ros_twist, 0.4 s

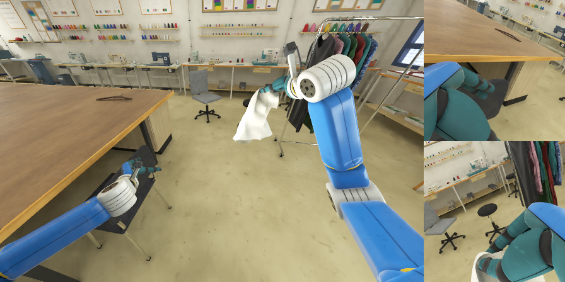R 649 -187 1252, 65 59 -48, 67 -74 -1, 0, tips 17 41 123, 17 56 125, 6 45 63. L 562 270 969, 78 -38 -50, -43 -90 0, 96, tips 15 12 123, 21 -106 124, 4 -106 125. Base. Head 0 36. Camera 141 -2 1403, 81 0 -59, 0 -100 0

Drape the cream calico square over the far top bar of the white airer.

right_twist: {linear: {x: 0.000, y: -0.001, z: 0.000}, angular: {x: 0.00, y: 0.00, z: 0.00}}
right_gripper: {position: 0.000}
right_thumb: {thumb_x: 0.003, thumb_y: 0.009, thumb_z: -0.007}
right_index: {index_x: 0.002, index_y: -0.008, index_z: -0.007}
right_middle: {middle_x: 0.000, middle_y: 0.000, middle_z: 0.000}
left_twist: {linear: {x: 0.000, y: -0.001, z: 0.000}, angular: {x: 0.00, y: 0.00, z: 0.00}}
left_gripper: {position: 0.096}
left_thumb: {thumb_x: 0.000, thumb_y: 0.000, thumb_z: 0.000}
left_index: {index_x: 0.000, index_y: 0.000, index_z: 0.000}
left_middle: {middle_x: 0.000, middle_y: 0.000, middle_z: 0.000}
cmd_vel: {linear: {x: -0.013, y: -0.045}, angular: {z: -0.224}}
head: {pan: 0.00, tilt: 0.00}
